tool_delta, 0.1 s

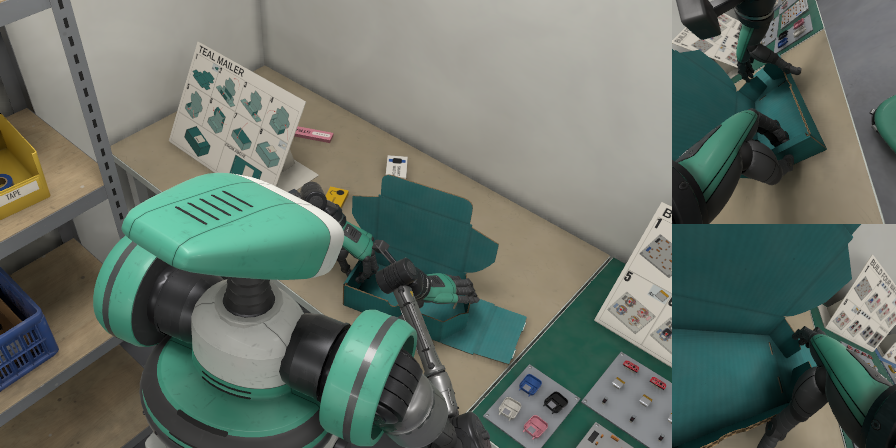R 221 1213 985, 6 100 6, 89 -8 44, 96, tips 15 -36 105, 21 128 109, 3 128 110, -12 129 106, -30 123 86. L 49 1214 1081, 0 100 0, -94 0 35, 7, tips 15 -37 122, 22 -58 123, 6 -60 123, -10 -42 58, -22 -41 53. Base. Camera 1269, 0 70 72, 100 0 0

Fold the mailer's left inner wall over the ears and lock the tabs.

R501499505503500500500t500501500i500500500m501493504r500500500l500500500 L499499503500500500493t502483493i499509497m500508497r500499499l500499499 B500500500
